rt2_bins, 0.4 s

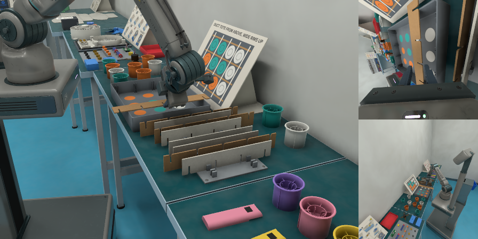R 481 -128 842, -20 74 -64, 17 -62 -77, 32. Base. Camera 423 -1113 1236, 9 90 -43, 99 -10 -1

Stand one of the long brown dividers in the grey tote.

0 125 141 117 128 128 128 181 128 128 128
